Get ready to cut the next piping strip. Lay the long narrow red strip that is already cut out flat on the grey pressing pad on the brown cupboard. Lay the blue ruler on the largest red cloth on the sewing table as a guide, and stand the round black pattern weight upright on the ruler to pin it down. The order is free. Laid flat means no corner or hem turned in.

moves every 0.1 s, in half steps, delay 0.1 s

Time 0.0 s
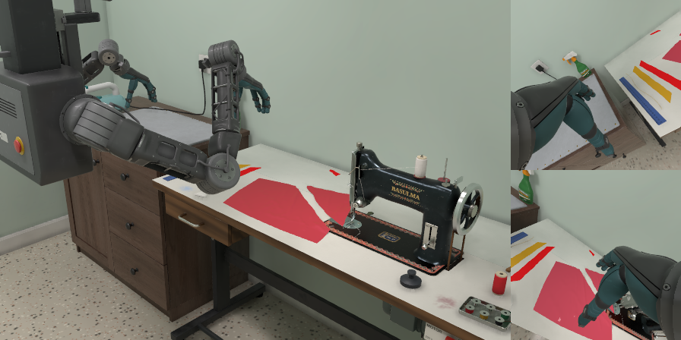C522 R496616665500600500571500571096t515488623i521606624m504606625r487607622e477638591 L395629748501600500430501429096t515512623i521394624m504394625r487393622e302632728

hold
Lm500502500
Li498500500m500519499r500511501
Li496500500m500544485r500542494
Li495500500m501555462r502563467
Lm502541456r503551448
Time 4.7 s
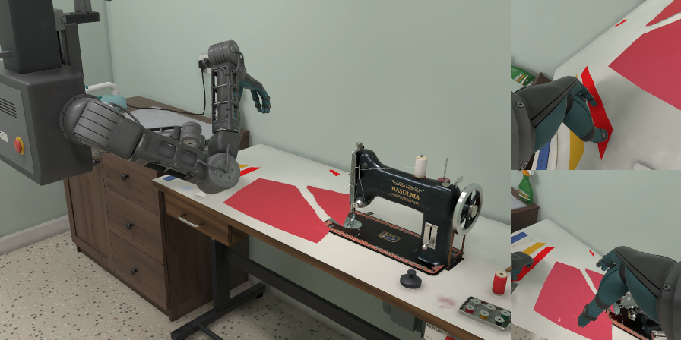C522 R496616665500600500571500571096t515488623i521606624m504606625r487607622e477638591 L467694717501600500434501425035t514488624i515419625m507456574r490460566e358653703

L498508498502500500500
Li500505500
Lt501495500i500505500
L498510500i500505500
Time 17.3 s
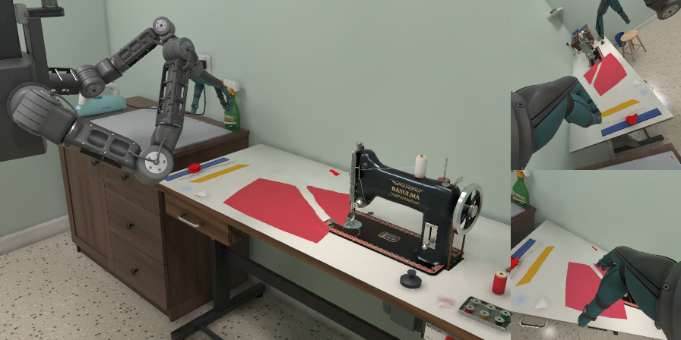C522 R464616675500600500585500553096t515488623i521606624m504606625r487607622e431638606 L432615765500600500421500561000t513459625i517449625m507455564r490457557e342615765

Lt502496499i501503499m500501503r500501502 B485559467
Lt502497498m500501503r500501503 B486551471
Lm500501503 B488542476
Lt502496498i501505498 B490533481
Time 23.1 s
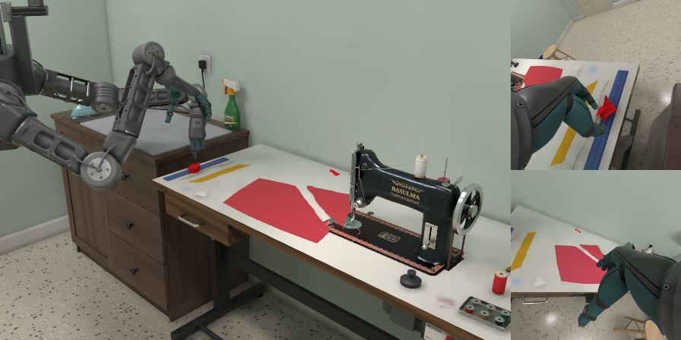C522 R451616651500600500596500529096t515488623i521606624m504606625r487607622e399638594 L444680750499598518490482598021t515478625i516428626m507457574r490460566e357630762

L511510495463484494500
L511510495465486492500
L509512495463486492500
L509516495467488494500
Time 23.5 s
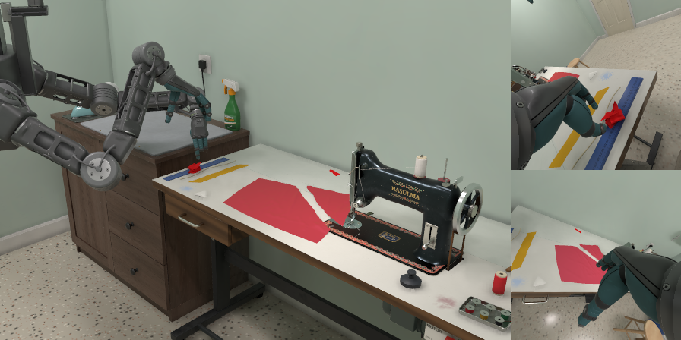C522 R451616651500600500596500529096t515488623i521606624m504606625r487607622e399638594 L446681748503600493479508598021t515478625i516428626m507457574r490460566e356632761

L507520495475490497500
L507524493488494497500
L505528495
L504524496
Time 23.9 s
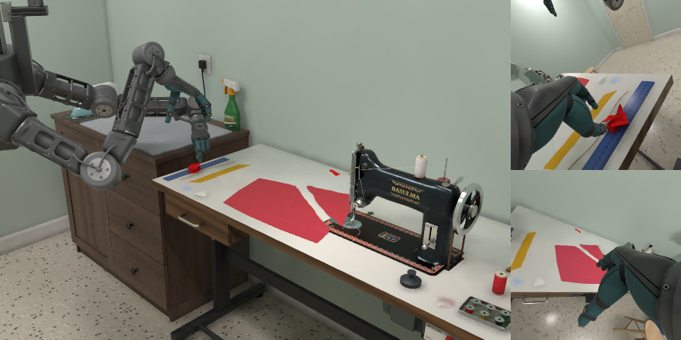C522 R451616651500600500596500529096t515488623i521606624m504606625r487607622e399638594 L448685747507597476473525593021t515478625i516428626m507457574r490460566e357633759

L502512500500500500500
hold
L500500500
hold
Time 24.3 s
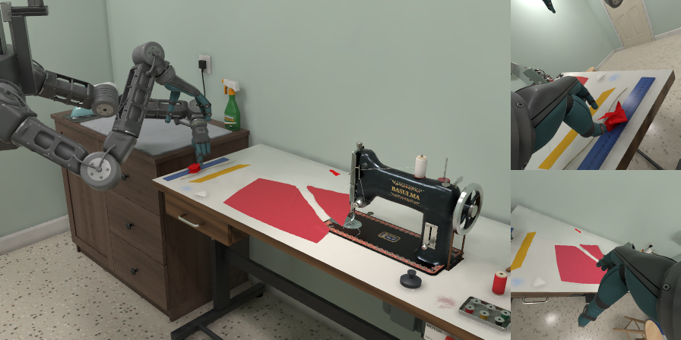C522 R451616651500600500596500529096t515488623i521606624m504606625r487607622e399638594 L448688746507597475473526593021t515478625i516428626m507457574r490460566e359632758

Lt500498500i500501500
L498502496t500494499i500506499m500500499r500500499
L495504495t500497500i500504500m499500500r499500500
L493504491t500496499i500504499m500500499
L493502491t500499500i500501500m500500501r500500501
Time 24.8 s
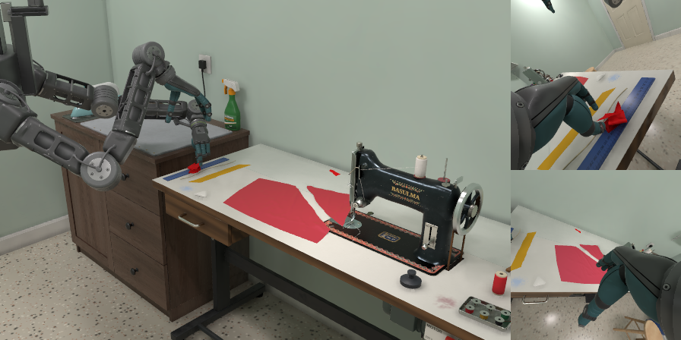C522 R451616651500600500596500529096t515488623i521606624m504606625r487607622e399638594 L448689745507597475473526593015t515474624i516432625m506457574r490460566e357633758

L493500493t500496499i500503499m500500499r501500500
L493500495t499498500i499502500m500500501
L493500493t500498500i500502500m500499500
L491502493t500498501i500502501m500500501
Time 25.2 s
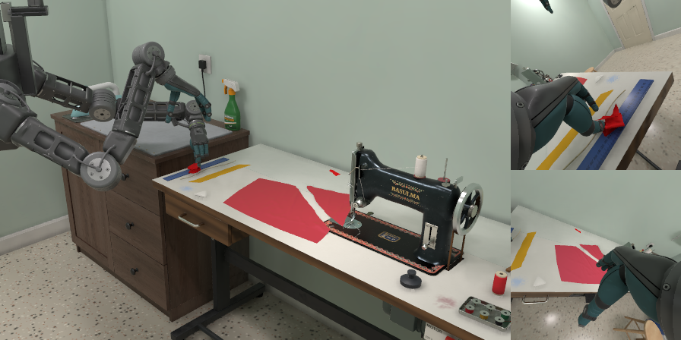C522 R451616651500600500596500529096t515488623i521606624m504606625r487607622e399638594 L446689744507597476473526593011t515471624i516434625m506457574r490460566e355637759

L491502493t500501500i500499500
L492502497t500496499i500504499m500500499r500500499
L492504497t500496500i500505500m499500500r499500500
L492502499i500503500
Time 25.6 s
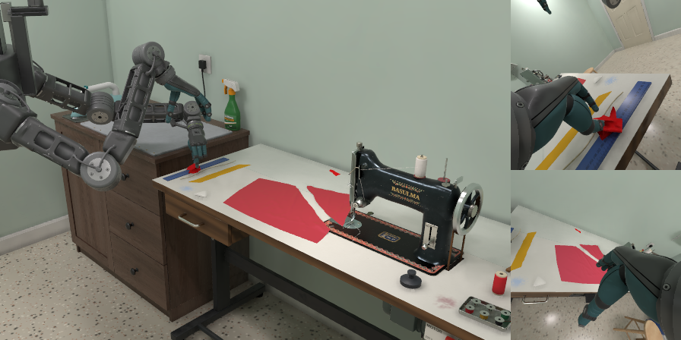C522 R451616651500600500596500529096t515488623i521606624m504606625r487607622e399638594 L445689743507597475473526593009t515470624i516435625m506457574r491460566e352640760

L494504499i500503501m500500501r500500501e491504509
L494504501t500496500i500504500
Lt500496500
L496502502t500496500i501506500
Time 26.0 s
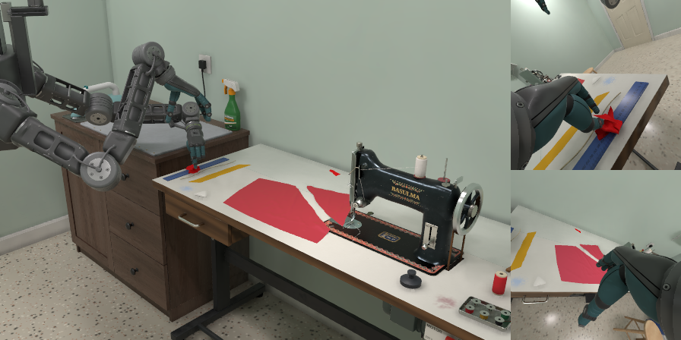C522 R451616651500600500596500529096t515488623i521606624m504606625r487607622e399638594 L443690743507597476473525593003t515466624i516440626m506457575r490460566e351641762

L498502500t500496500
L498502500t500496500i501505500
Lt500496500i501506499
Lt500496500
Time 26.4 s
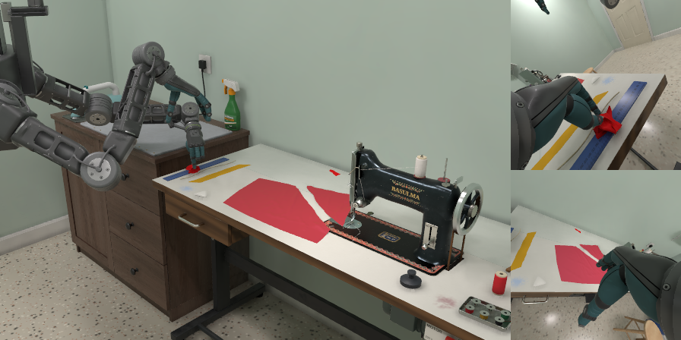C522 R451616651500600500596500529096t515488623i521606624m504606625r487607622e399638594 L443690743507597475473526593000t515461624i517446626m506457575r490460566e350642762

Lt500494500i501505499
hold
Lt500493499i501506498
Lt500494498m500500499r500500499
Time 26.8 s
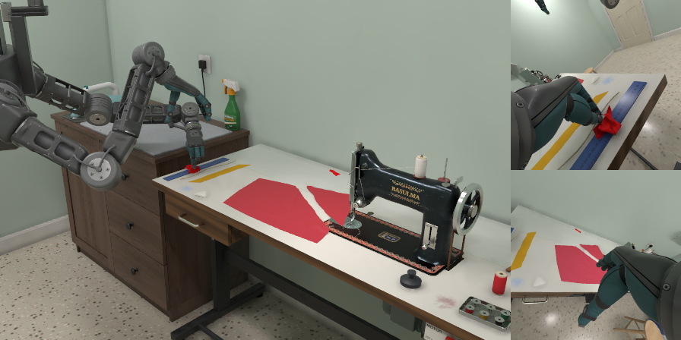C522 R451616651500600500596500529096t515488623i521606624m504606625r487607622e399638594 L443690743507597475473526593000t515459626i517447626m506457575r490460566e350642762

Lt501490496i501510497m500500497r500500497
Lt501487495i501513495
Lm500500497r500500497
Lt502487496m500500497r500500497
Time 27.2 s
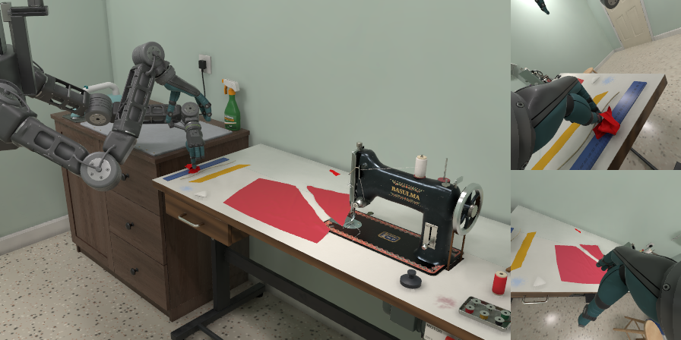C522 R451616651500600500596500529096t515488623i521606624m504606625r487607622e399638594 L443690743507597475473526593000t514458625i517449626m506456572r490460564e350642762

Lm500500497r500500497
L504498502m500500497r500500497
L513494505m500500497r500500497
L521484506504500502500t502490497i501509497m500500498r500500499
L525470505512500503500t502502500i500497500m500500502r500500502
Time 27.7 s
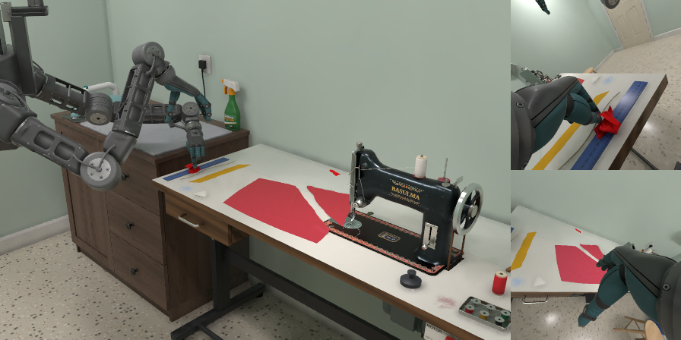C522 R450616651500600500596500529096t515488623i521606624m504606625r487607622e399638594 L444690743507597475473526593000t513458625i517449626m506456568r490460559e351640762

L522458501519500504500t502516500i499483501m500500506r500500505
L520454502523500505500t501520499i498479500m500500506r500500506
L514464502519500506500t501518499i499481499m500500505r500500505
L508478501i499491499m500500502
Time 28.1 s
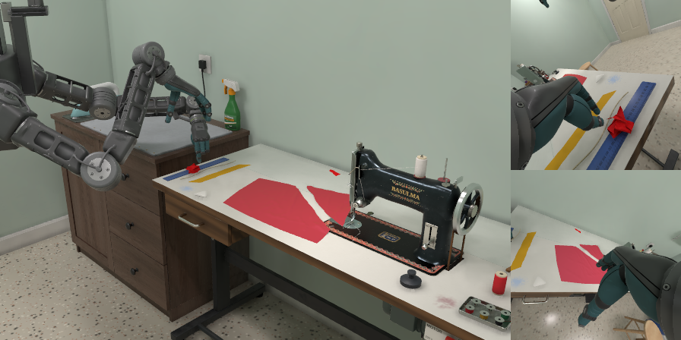C522 R451616651500600500596500529096t515488623i521606624m504606625r487607622e399638594 L448683744504599486473515595008t515469625i516437627m506457572r490460563e356634761

Lt500503500
hold
hold
hold
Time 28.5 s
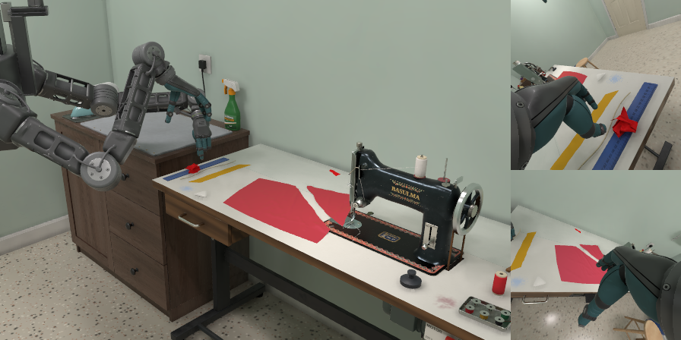C522 R450616651500600500596500529096t515488623i521606624m504606625r487607622e399638594 L449680744503599490472510596022t515479625i515428626m506457574r490460566e357632760

hold
hold
hold
L498500500500474500500t500493500i500506500
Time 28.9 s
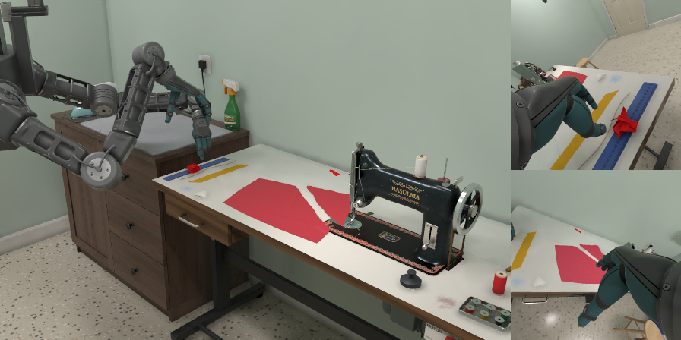C522 R451616651500600500596500529096t515488623i521606624m504606625r487607622e399638594 L449680744503599490472510596022t515478625i515428626m506457574r490460566e357632760

L494500499500450500500
L486500500500436500500t500494500i500507500
L486498498500436500500t500498499i500503499
L492498497500434500500t500494498i501507498m500500499r500500499
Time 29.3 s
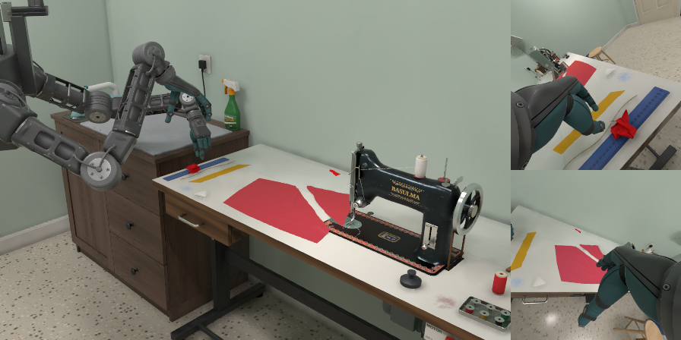C522 R450616651500600500596500529096t515488623i521606624m504606625r487607622e399638594 L448680745505600492448510585012t515472625i515433626m506457574r490460566e347642766

L493498495500434500500t500498500i500503500m499500500r499500500
L492498497500434500500t500498500i500504500m500500499r500500499
L490498497500436500500t501495499i501506499m500500497r500500497
L490500497500436500500t500501500i500499500m500500501r500500501
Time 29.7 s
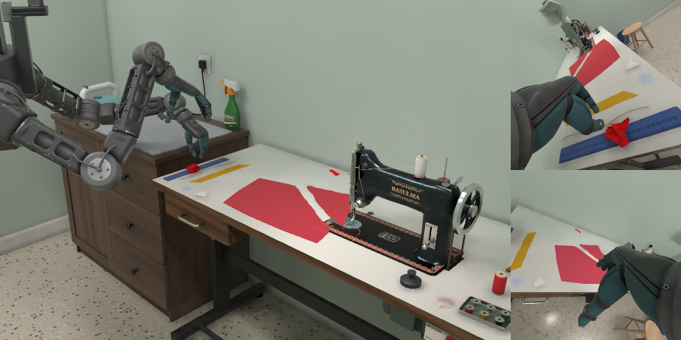C522 R451616651500600500596500529096t515488623i521606624m504606625r487607622e399638594 L446680744508600495416509553007t515469624i515438625m506457574r490460566e336650770

L492500497500436498500t500501501r500500501
L492502497500434498500t499503501i499496501
L492502497500434498500
L492504497500434500500
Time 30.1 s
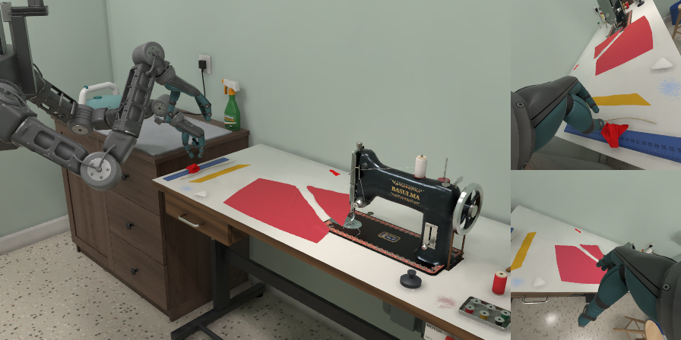C522 R451616651500600500596500529096t515488623i521606624m504606625r487607622e399638594 L444680744510599499401510512007t515469624i516438625m506457574r490460566e330655769

L492504499500434500500
L492504499502434500500
L492504497502434498500e517514456
L492506497502434498500
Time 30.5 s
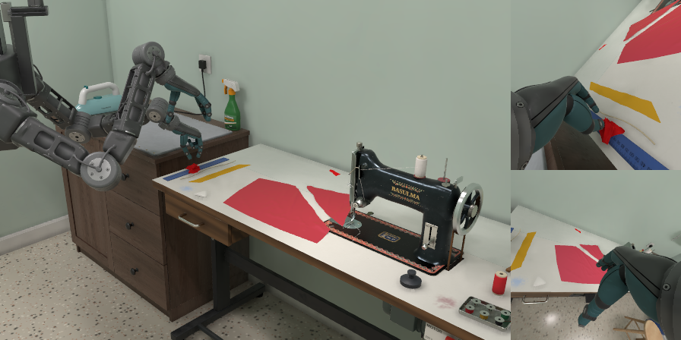C522 R451616651500600500596500529096t515488623i521606624m504606625r487607622e399638594 L442681744510599503406510467007t515469624i515437625m506457575r490460566e330660761

L492506499502436500500
L492506499502436500500e536496462
L494504499502440500500e537486474
L496502500502460500500
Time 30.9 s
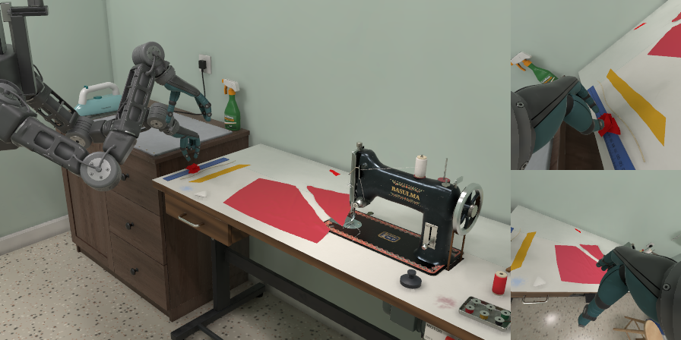C522 R451616651500600500596500529096t515488623i521606624m504606625r487607622e399638594 L440682744508599508429511430007t515469624i515437625m506457575r490460566e335661752

hold
L498502500500496500500
hold
hold
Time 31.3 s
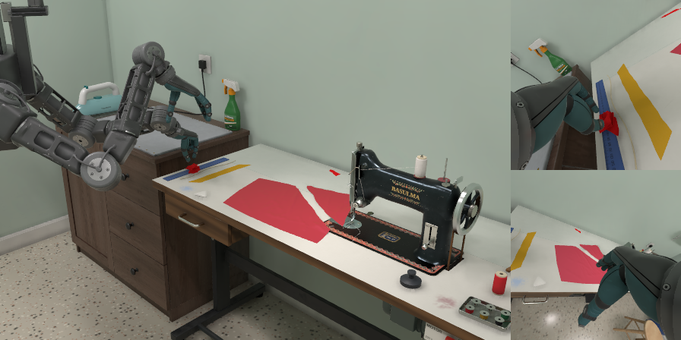C522 R451616651500600500596500529096t515488623i521606624m504606625r487607622e399638594 L440682744507599510443512418007t515469624i515437625m506457575r490460566e339660749

hold
L500512498509510493500
L499524494517520488500
L495532493519522488500
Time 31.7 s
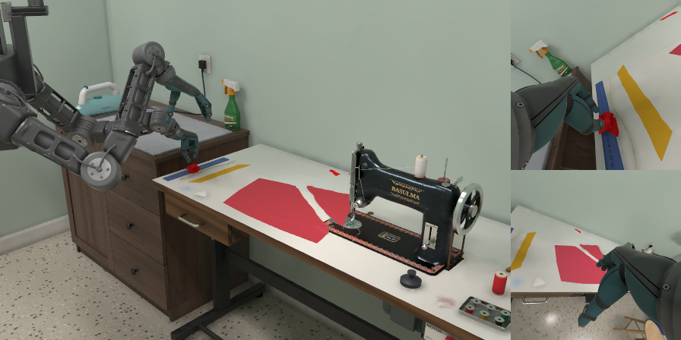C522 R451616651500600500596500529096t515488623i521606624m504606625r487607622e399638594 L440684744510599513441517421007t515469624i515437625m506457575r490460566e338660750

L497528494513516490500
L500526498507508493500
L500522500t500495500i500505500
L498514498
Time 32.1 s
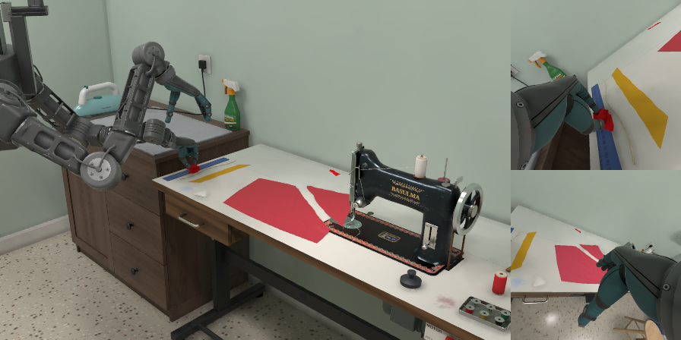C522 R451616651500600500596500529096t515488623i521606624m504606625r487607622e399638594 L440689743517596520435527429007t515469624i515437625m506457575r490460566e332663753

L496504496t500495500i501505500
L496500496t500496500i501505500
L496500496t500496500i501505500
L496502496t500496500i500505500
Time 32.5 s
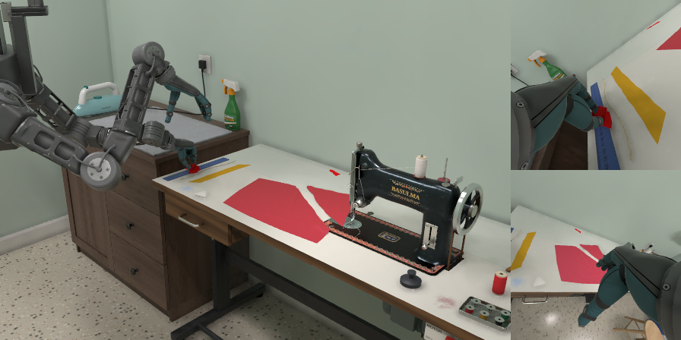C522 R451616651500600500596500529096t515488623i521606624m504606625r487607622e399638594 L439690743517596520435527429000t515463624i516444626m506457575r490460566e331664752

L496502496t500496500i500505500
L496502498498500502500t500496500i501505499
L498502500496500504500t500494500i501506498
L500502500t500493499e505496505
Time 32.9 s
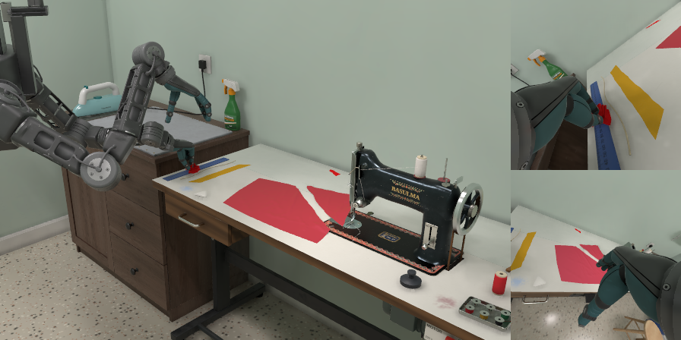C522 R451616651500600500596500529096t515488623i521606624m504606625r487607622e399638594 L438691742517597519435525428000t515461625i517448626m506457574r490460566e331664752

Li501506498m500500499
L500500500498500500500t501487496i502511496m500500497r500499498
Lt501485495i502513495r500500497
Lm500500497r500500497
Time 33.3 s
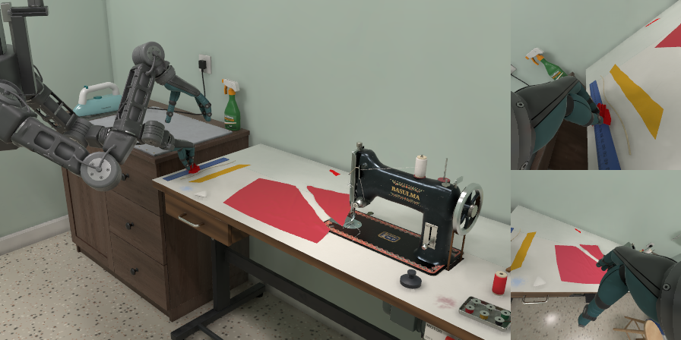C522 R451616651500600500596500529096t515488623i521606624m504606625r487607622e399638594 L438691742516597518435524428000t515461626i517449625m506457573r490459565e331663753

Lm500500497r500500497
Lm500500497r500500497
Lm500500497r500500497
Lm500500497r500500497
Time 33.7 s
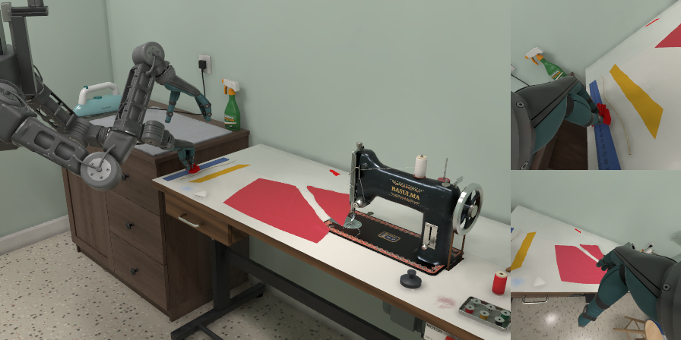C522 R451616651500600500596500529096t515488623i521606624m504606625r487607622e399638594 L438691742516597518435523428000t515461626i516448626m506457569r490460561e331664753

Lm500500497r500499497
Lm500500497
Lm500500497r500499498
Lr500499498
